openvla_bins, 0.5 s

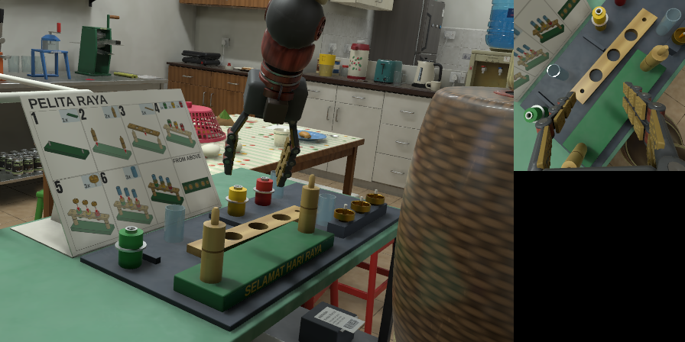R -2 -5 928, -20 76 62, 98 14 15, 80. Camera 410, 9 -96 -25

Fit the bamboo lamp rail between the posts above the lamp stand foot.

154 110 199 94 191 144 154
